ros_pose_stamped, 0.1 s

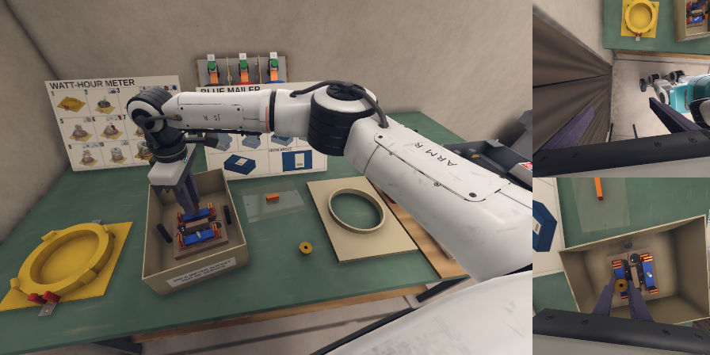R 514 43 78, 0 1 -100, -93 36 0, 28. L 139 507 412, 0 0 -100, 0 -100 0, 128. Base. Head -20 44. Camera 148 -28 486, 68 -25 -69, -34 -94 0
right_pose: {position: {x: 0.5143, y: 0.0429, z: 0.0777}, orientation: {x: -0.564, y: 0.826, z: 0.003, w: 0.003}}
right_gripper: {position: 0.0283}
left_pose: {position: {x: 0.1391, y: 0.5068, z: 0.4124}, orientation: {x: 1.000, y: 0.000, z: -0.001, w: 0.000}}
left_gripper: {position: 0.1280}
base: {forward: 0.0000, left: 0.0000, turn_left: 0.000}
head: {pan: -0.350, tilt: 0.768}

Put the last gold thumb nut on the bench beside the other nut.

right_pose: {position: {x: 0.5140, y: 0.0419, z: 0.0794}, orientation: {x: -0.748, y: 0.664, z: 0.000, w: 0.004}}
right_gripper: {position: 0.0000}
left_pose: {position: {x: 0.1385, y: 0.5065, z: 0.4126}, orientation: {x: 1.000, y: 0.000, z: 0.000, w: 0.000}}
